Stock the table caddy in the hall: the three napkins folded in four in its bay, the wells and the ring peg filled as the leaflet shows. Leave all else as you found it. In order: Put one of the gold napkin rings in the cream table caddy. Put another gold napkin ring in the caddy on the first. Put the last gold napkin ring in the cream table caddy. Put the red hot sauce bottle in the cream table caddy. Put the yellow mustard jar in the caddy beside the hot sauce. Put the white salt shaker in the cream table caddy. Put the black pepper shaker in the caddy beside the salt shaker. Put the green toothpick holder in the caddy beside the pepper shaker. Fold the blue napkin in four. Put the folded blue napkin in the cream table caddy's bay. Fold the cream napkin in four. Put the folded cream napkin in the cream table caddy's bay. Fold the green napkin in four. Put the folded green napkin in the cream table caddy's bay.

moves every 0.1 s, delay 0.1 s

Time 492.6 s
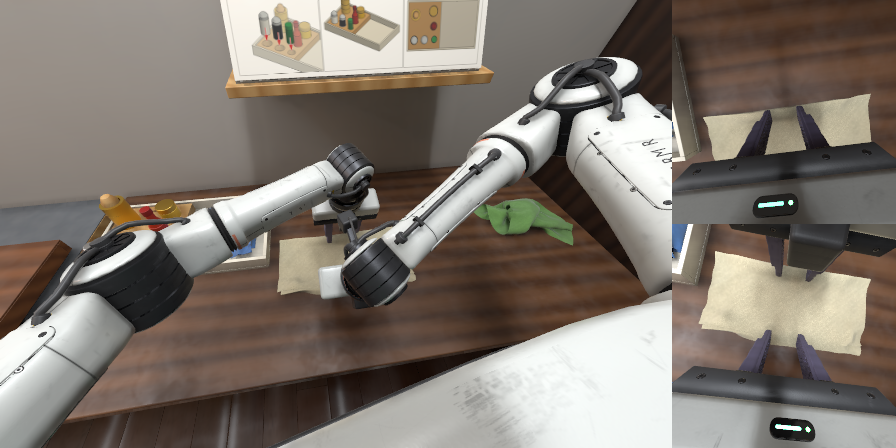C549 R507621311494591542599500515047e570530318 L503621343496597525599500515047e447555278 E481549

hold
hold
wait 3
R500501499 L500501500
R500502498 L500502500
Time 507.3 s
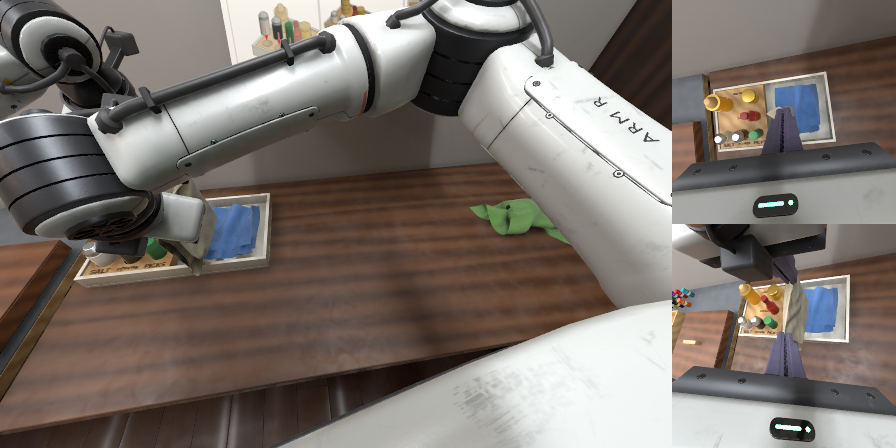C549 R428574311456576549589543513002e526513309 L423574344488591539599507515002e390535260 E481549

R480501522501500503500e492504497 L480501522501500503500
R482501523502500504500 L482501523502500504500
R485502523501500504500 L485502523502500505500
R488503522501501503500 L488503522501500505500
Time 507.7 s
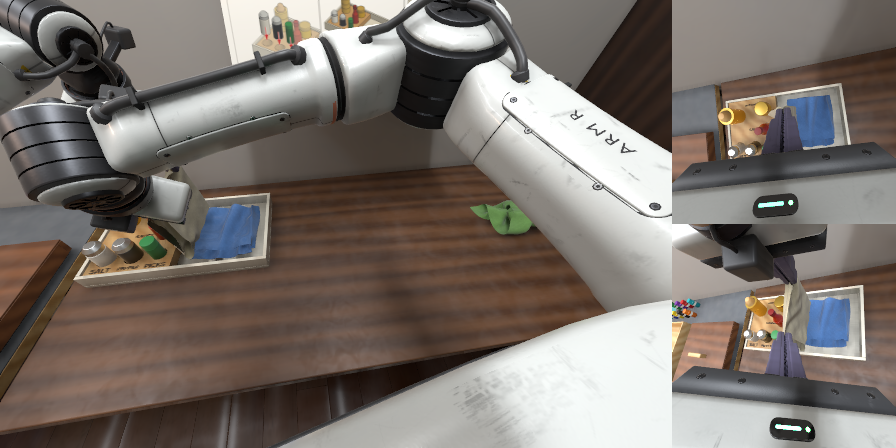C549 R419574322454573551587547513002e522516308 L414574354483590540598512515002e394533263 E481549

R493502517501501502500 L492502517501500504500
R496502510501500502500 L496501511501501503500
R499500505 L498500505
R500500502 L499500502501500501500
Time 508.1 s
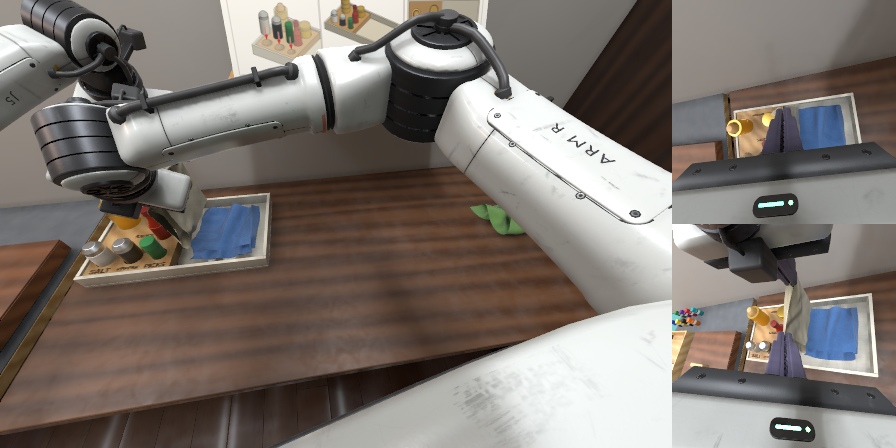C549 R415575329452571552586549513002e521519308 L411575362478589540597517514002e399532267 E481549

hold
hold
hold
hold
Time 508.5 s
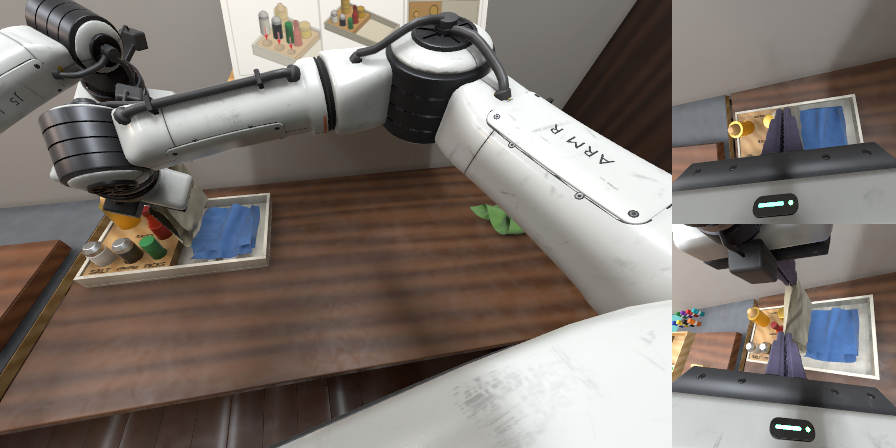C549 R415575330451570552586550513002e522519308 L411575362478588541597518514002e399533267 E481549

hold
hold
hold
hold
